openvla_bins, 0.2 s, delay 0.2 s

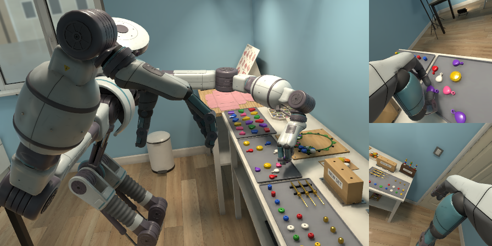R -21 30 597, 14 92 37, 98 -7 -19, 119, tips 21 -14 152, 30 130 154, 6 130 155. L 421 159 1213, 13 91 39, 58 -39 71, 6, tips 24 -38 133, 27 -74 136, 8 -56 79. Camera 1546, -13 -92 -37

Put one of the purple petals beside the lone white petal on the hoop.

128 128 128 128 128 128 255 128 128 128 128 128 128 128 128 128 135 121 144 119 74 106 0 128 128 128 128 128 128 128 128 128
